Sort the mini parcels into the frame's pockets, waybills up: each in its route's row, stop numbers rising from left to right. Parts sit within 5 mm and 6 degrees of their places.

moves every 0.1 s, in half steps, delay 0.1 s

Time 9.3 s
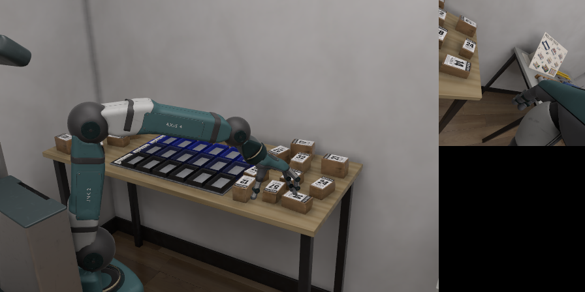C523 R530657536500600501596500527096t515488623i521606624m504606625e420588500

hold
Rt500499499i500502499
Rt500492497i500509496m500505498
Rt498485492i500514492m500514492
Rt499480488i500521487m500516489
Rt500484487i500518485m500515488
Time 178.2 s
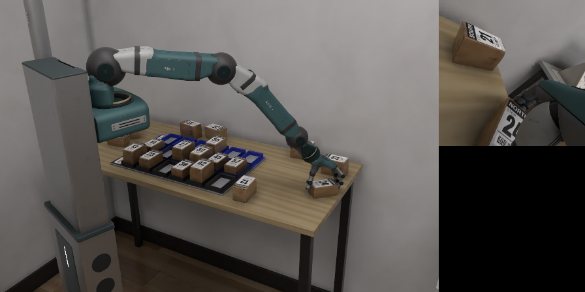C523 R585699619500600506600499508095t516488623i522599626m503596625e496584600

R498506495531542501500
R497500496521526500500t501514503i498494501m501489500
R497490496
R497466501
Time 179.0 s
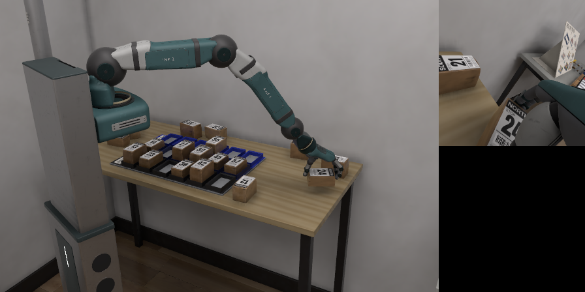C523 R581683623503598521600499491094t516488623i520598626m504596625e495564601

R415446579497482501500
R405472589497478501500
R401486592497476501500
R399496595496476503500
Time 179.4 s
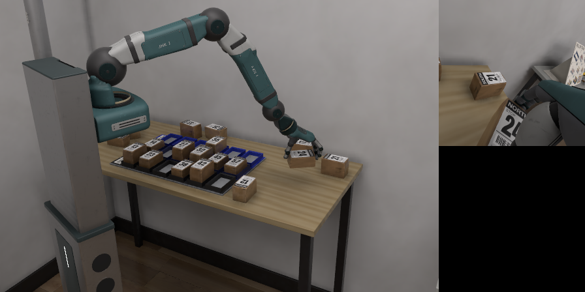C523 R562675639500598519600499505094t516488623i520598626m504596625e489550610

R399498595499476502500t498513503i500496502
R398500597499474502500
R399500595497474501500
R399500595497472501500
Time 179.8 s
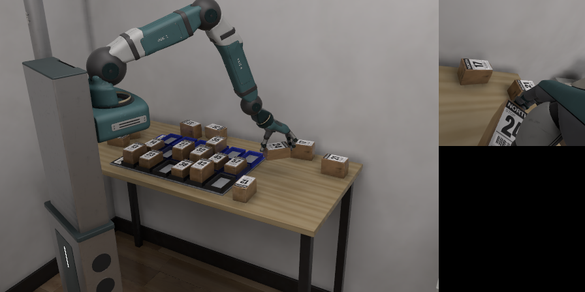C523 R542675657497598517597499523095t515487623i521599626m504596625e483544621

R399500595498472499500
R399500595498472499500
R399500595500472500500
R398500594499472502500
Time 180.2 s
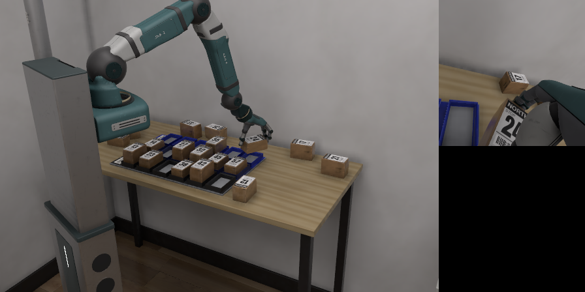C523 R522675676494599515591499542095t514487623i521599626m504596625e474542633

R398500594497470501500
R399498592498470499500
R399498592498470499500
R398498594500470500500
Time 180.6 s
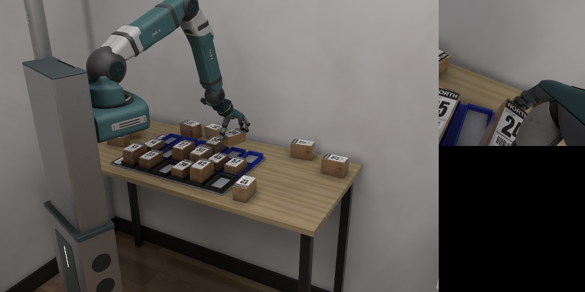C523 R501675694492599512580500561095t514487623i521599626m504596625e464541644

R398500594500470500500
R399504592500470500500
R399510591498472499500
R405526585500474500500
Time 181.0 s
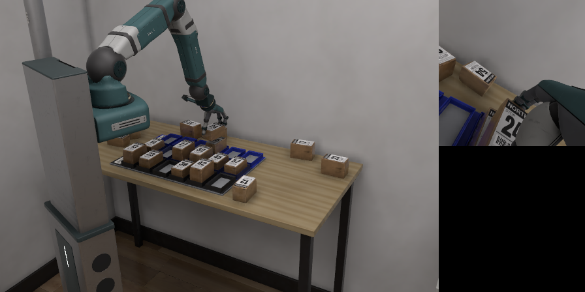C523 R481676712490599509565500576095t514487623i521599626m504596625e452544653

R416542573500478500500
R449556543500486500500
R479558518
R496540503
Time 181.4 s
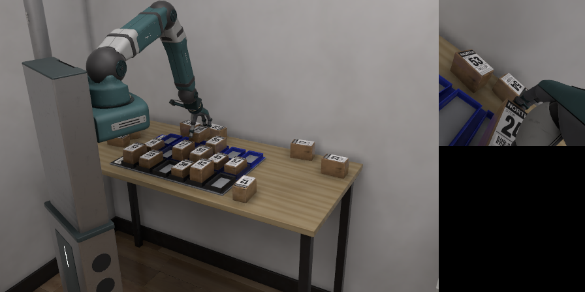C523 R470687722490599507557500583095t514487623i521599626m504596625e447554660

hold
hold
hold
R503504502501504503500
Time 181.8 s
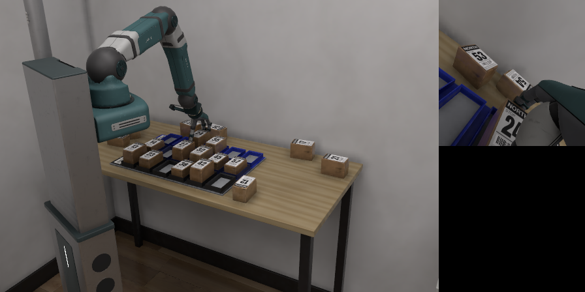C523 R469688722490599507557500582095t514487623i521599626m504596625e447556661

R504512505503506504500
R503520504
R502526501
R500528500
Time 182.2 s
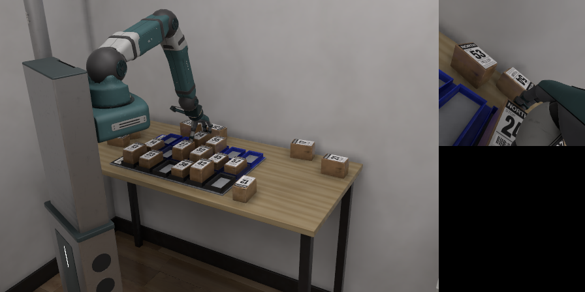C523 R470692723488599509559500581095t514487623i521599626m504596625e447560662

R501526498t499509502i500496501m501492500
R501516498t500503501i500499500m500497500
Rt500499500i500501500m500501500
R500496500t500497499i500503499m500503500
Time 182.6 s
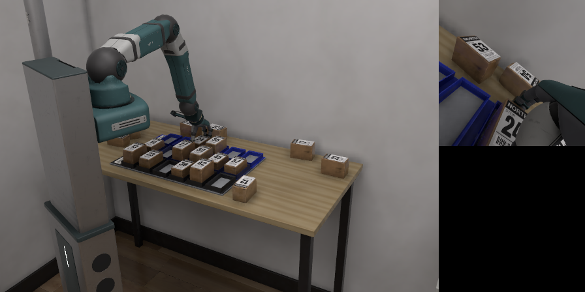C523 R470696723488599509559500581096t514485622i521600626m504597625e448563662

Rt500497499i500505498m500505500
Rt501498499i500506497m500510499
Rt501501501i500510496m500508500
Rt501503501i500509496
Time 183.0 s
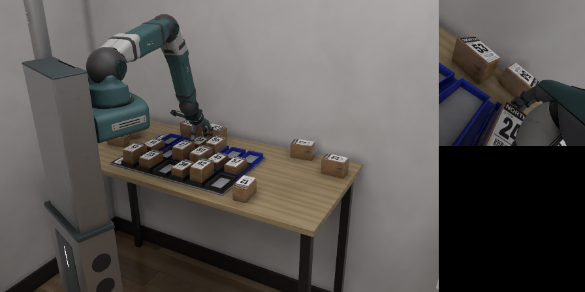C523 R470695723488599509559500581096t515483621i521604625m504606625e448563662

Rt500504501i500503499
R501496498
R503474499t500504502
R508448498500502500500t500501500i500503498m500502498
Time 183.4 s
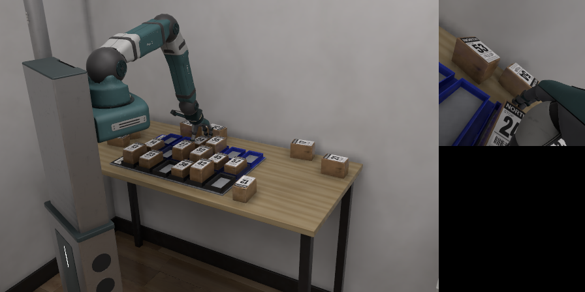C523 R470694723488599509559500581096t515487622i521606624m504607625e448561662

R523420492502506501500t500498499
R540406481501512503500t500497499
R566414468500518504500t500497499
R580432462499522506500t500499499
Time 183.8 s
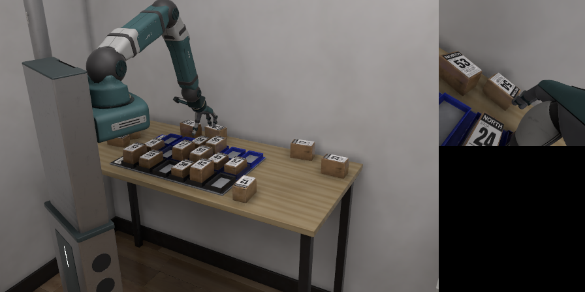C523 R478676719488599511565500576096t515485622i521605625m504609623e450546656

R575454464500522504500
R558470473500516504500
R532486483499508502500
R515494494
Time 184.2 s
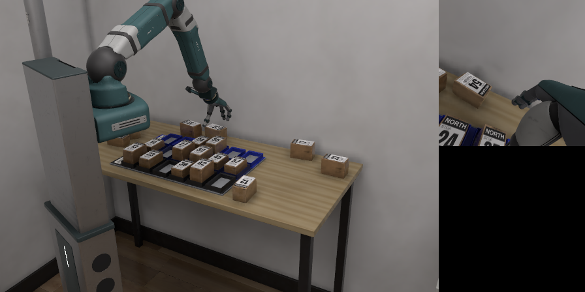C523 R490669714486598512574502568096t515484621i521605625m504609623e455540650

Rt500499500
hold
hold
hold
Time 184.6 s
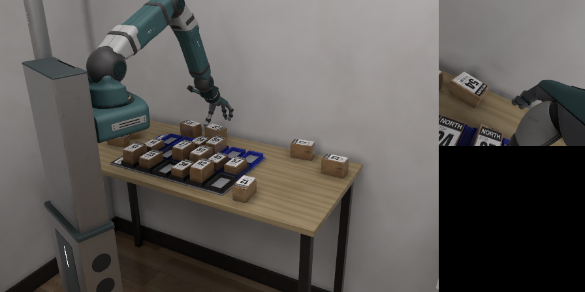C523 R490669714486598512574502568096t515484621i521605625m504609623e455540650

B502500503
Rt500501500 B507500514
B517500531
R499500502t500501501 B526501549
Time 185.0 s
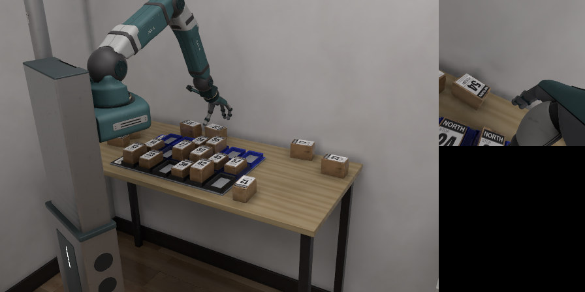C523 R487669719486598511571502570096t515484621i521605625m504609623e454540654

R500502504 B533502562
R498502503 B536502568
B536502566
B533502560
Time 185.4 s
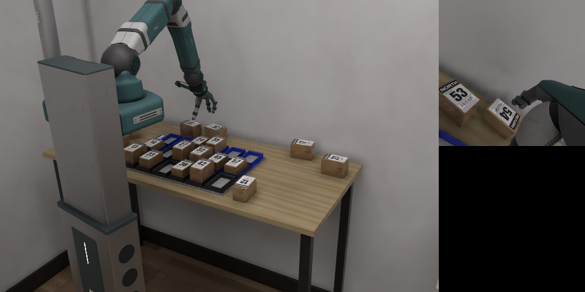C523 R469669742484598508557502582096t515485622i521605625m504609623e449540673

B527501549
B517501531
R501498498
R503496495
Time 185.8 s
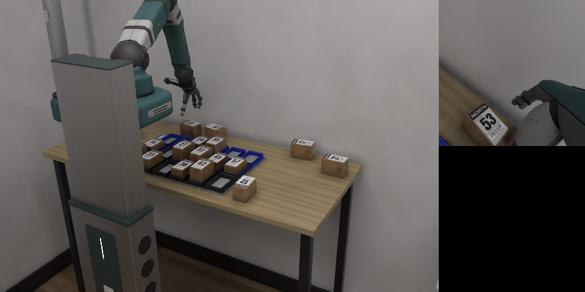C523 R458670754483598506548502588096t515485622i521605625m504609623e445540682

hold
hold
hold
hold
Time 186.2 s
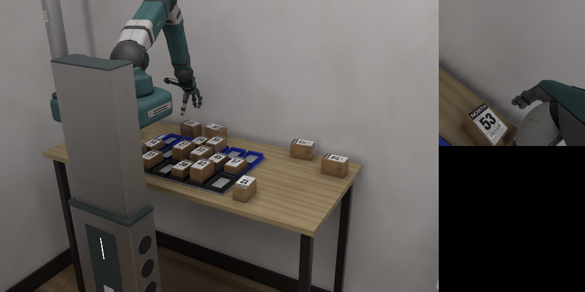C523 R459669753483598507548502587096t515485622i521605625m504609623e446540682

hold
R525506500499506502500t500508503i501493501m500494502
R552514501496512503500t500513503i501489501m500489502
R581524502495518504500t500512502i500492500m500489501
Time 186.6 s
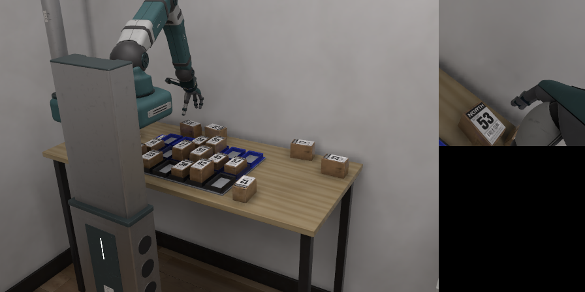C523 R464671753483598506552504585094t515491624i521597627m504604625e448542682

R599532502494522506500i500501498m500494500
R606548502494524506500t500504500i500501499m500495500
R596560500494520506500i500499500m500498500
R564562499496514503500t500508501i500493501m500496501
